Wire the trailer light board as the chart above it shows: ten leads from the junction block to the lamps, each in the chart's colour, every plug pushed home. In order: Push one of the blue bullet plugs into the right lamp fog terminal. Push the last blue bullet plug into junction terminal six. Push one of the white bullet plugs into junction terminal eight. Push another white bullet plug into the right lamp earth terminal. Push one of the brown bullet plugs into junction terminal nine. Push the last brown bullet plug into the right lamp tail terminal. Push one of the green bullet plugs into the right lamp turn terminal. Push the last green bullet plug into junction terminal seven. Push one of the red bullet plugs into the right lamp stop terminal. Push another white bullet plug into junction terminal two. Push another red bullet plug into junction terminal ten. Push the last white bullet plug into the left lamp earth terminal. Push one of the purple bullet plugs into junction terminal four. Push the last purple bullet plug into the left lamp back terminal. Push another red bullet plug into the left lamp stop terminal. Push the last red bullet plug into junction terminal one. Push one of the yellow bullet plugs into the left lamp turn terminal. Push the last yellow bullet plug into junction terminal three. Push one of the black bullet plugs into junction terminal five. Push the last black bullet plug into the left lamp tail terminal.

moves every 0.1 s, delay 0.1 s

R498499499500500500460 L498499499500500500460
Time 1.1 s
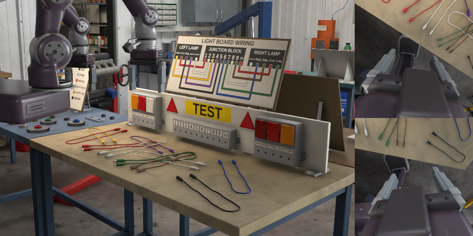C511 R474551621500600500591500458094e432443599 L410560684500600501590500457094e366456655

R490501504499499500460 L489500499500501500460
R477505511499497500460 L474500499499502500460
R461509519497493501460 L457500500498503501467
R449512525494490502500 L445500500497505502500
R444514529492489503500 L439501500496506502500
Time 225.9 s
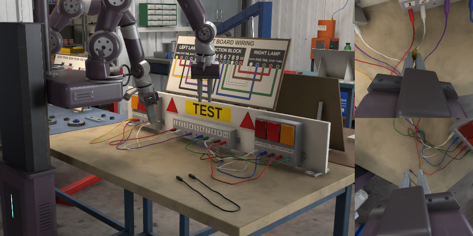C511 R522563641500599514600500496021e481450630 L479602726521597510539501408011e439482713

Re500500500 L552521493500478498500e527539487
L539521499500484499500
L524518503500492499500
L510510504500497498500
L502502502
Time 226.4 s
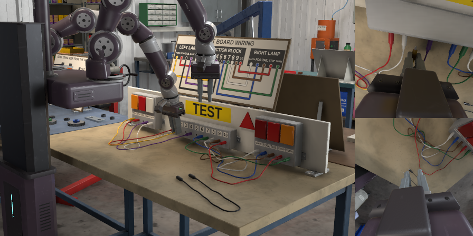C511 R523563641500599514600500496021e481450630 L502612723517597516567501426011e451500708

hold
hold
hold
hold
hold
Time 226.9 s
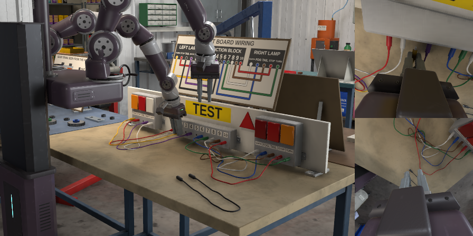C511 R522563641500599514600500496021e481450630 L502613724518597516567500426011e451501708

hold
hold
L503498503
L506498506
L506499507
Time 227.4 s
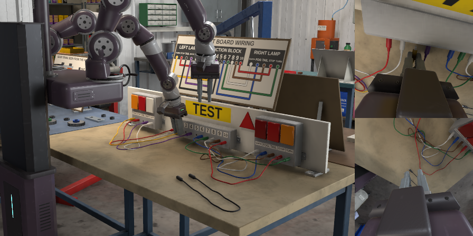C511 R522563641500599514600500496021e481450630 L504613724518597516567500426011e451501709

L505499506
L506498506
L507497507501499499500
L509495509
L510494510
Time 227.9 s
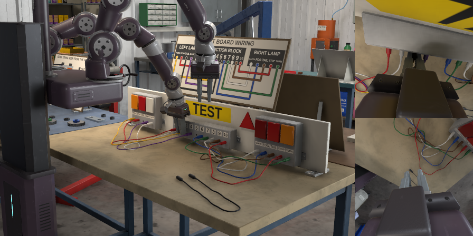C511 R522563641500599514600500496021e481450630 L506613727517597516568501427011e452504710

L510496510
L508500508
L508501508
L507501507
L504500504
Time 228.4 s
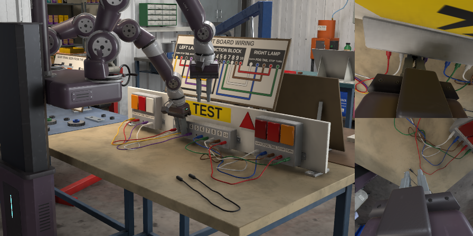C511 R521563640501599514600500496021e481450630 L507613728517597516568501426011e452506711

L500498500
L499497500
L499497500
hold
hold
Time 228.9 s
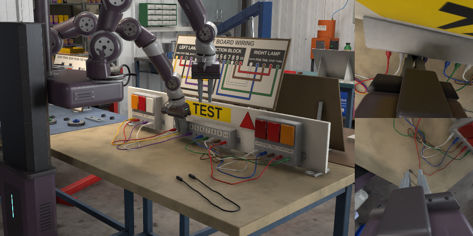C511 R523563641500599514600500496021e481450630 L507613728518597517568500427011e452504711

L499497500500500500510
hold
hold
hold
R497501499 L497498500
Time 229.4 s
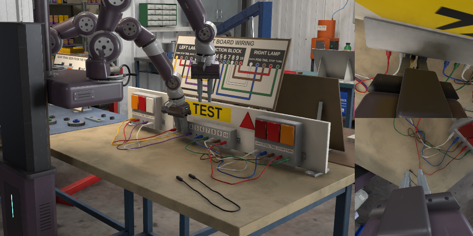C511 R522563641500599514600500496021e481450630 L507613728518597517568500427021e452504711

R493510493 L491487500
R488522485 L482474501500501500500
R483533477502499500500 L467466507497504503500
R479540473503497499500e521522480 L454466514494506507500
R478542471503492499500e522527476 L446470520492508509500
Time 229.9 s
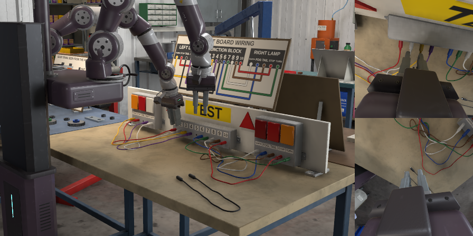C511 R517574634500599517600501498021e485454627 L497602730516598514565500424021e448492712

R478543471503486500500 L444474524492509510500
R478544471503481500500 L443477525493510510500
R478544471503479500500 L444478525495511509500
R478544475502479500500e504542476 L443479525497512506500e486487512
R480541480501481500500e498542483 L443480525498512504500e487487511
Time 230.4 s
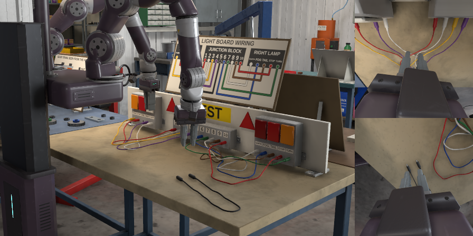C511 R507598619493597523596501527021e494472612 L469589743502600502550500414021e435474725

R485531490500487500500 L442480526499512502500
R491519499499494499500e497519500 L442478527499512500500e479485510
R495508502499498499500e496509503 L443480526500512500500
L443480526500512500500
R499499499 L443480525500512501500
